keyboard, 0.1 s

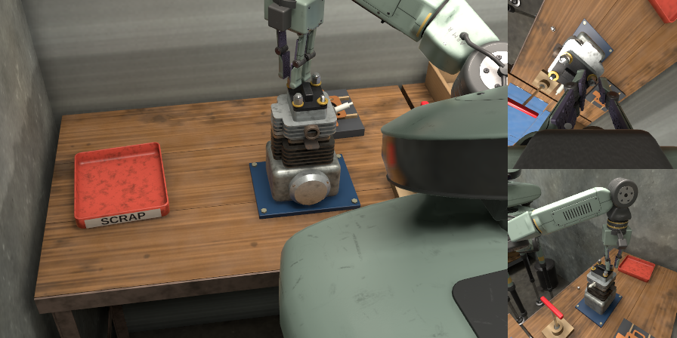R 56 598 929, 0 100 0, -76 0 65, 21. Base. Camera 846, -1 66 75, 100 2 0

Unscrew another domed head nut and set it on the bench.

> e12
